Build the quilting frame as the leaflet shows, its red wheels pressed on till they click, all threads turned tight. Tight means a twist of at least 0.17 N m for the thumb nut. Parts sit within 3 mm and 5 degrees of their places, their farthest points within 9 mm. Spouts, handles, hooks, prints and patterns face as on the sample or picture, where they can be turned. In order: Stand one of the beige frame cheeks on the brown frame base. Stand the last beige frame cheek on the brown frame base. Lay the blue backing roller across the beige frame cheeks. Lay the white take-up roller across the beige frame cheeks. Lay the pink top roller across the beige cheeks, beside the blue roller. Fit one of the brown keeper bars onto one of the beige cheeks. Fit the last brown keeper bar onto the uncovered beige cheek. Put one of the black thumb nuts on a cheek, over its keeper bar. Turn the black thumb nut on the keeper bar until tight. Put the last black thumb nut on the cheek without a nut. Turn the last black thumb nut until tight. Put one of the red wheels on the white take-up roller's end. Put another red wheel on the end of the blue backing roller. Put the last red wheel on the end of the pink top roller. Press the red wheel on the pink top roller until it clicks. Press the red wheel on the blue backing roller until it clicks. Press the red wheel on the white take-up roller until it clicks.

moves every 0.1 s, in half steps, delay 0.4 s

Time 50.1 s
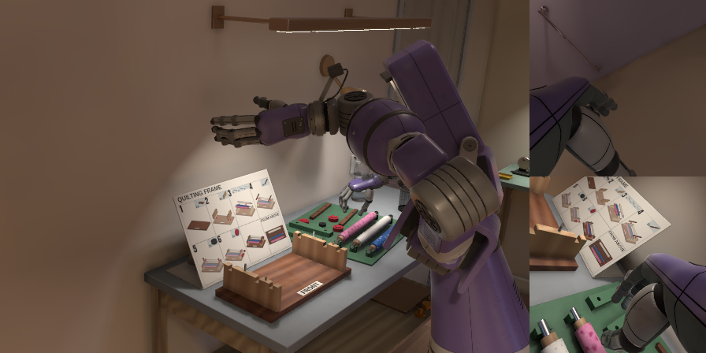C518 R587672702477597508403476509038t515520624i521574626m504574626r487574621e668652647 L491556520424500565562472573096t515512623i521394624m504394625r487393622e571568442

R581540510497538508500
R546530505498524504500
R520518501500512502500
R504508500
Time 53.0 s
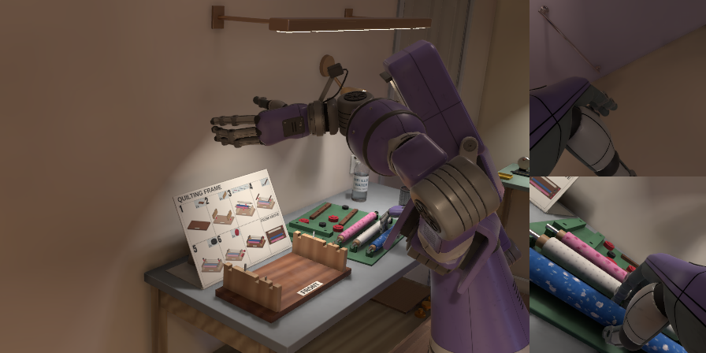C518 R616694710472594518421466551026t515526624i521566625m503567625r488566622e674669622 L491556520424501565562472573096t515512623i521394624m504394625r487393622e571568442

R500484500
hold
hold
R478472498
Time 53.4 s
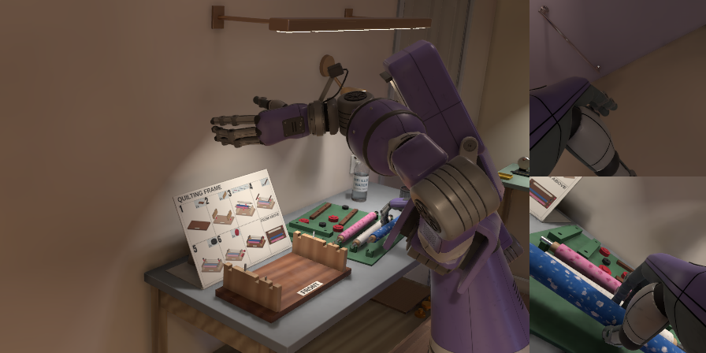C518 R616686710472594518421466551026t516526624i521566625m503566625r488566622e675666624 L491556520424500565562472573096t515512623i521394624m504394625r487393622e571567442

R452444496502500502500
R414430494504502502500
R384438489
R367448482502502502500
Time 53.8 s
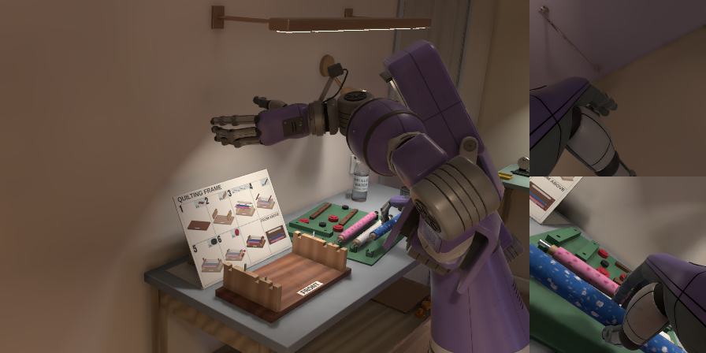C518 R615684710472594518421467552026t516526624i521566625m503566625r488566622e675666625 L491556520424501565562472573096t515512623i521394624m504394625r487393622e571568442

R366458474502502502500
R366464462504504502500
R371468452
R374472436502502502500t499516496m501497499
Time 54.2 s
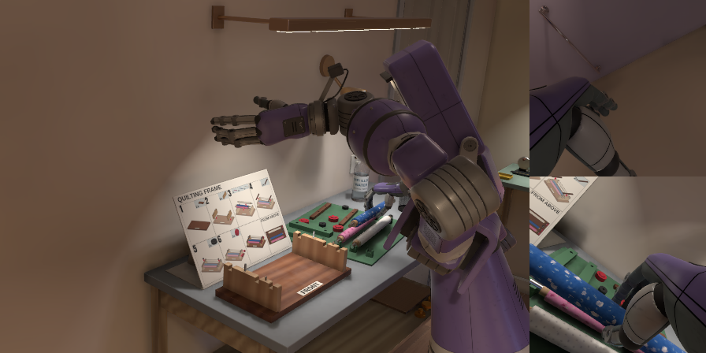C518 R593672708471594520422465552026t516526624i521566625m503566625r488566622e670663634 L491556520424501565562472573096t515512623i521394624m504394625r487393622e571567442

R381478423502502504500
R393482406502502504500
R404486393502502502500e421528506
R418490384502502502500e420534494
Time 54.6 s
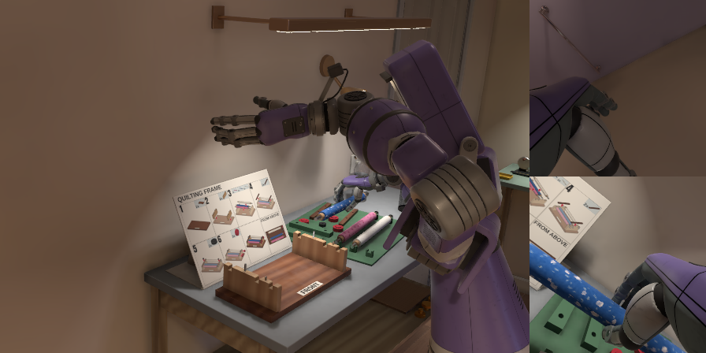C518 R567665698471593522423464553026t515526624i521566625m504566625r488566622e659662644 L491556520424501565562472573096t515512623i521394624m504394625r487393622e571567442

R429496376502502504500
R441498371502502504500
R450504362502502502500
R458508359
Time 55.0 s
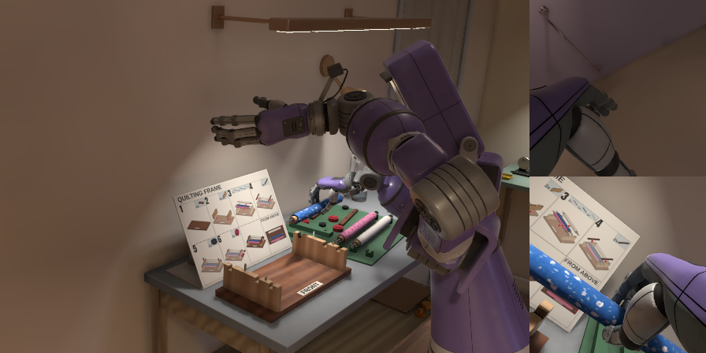C518 R546662677470592524425462554026t515526624i521566625m504566625r488566622e643666646 L491556520424501565562472573096t515512623i521394624m504394625r487393622e571567442

R465516357502502500500
R472524362502502502500
R478534368502502502500e451538428
R485540403e478528446
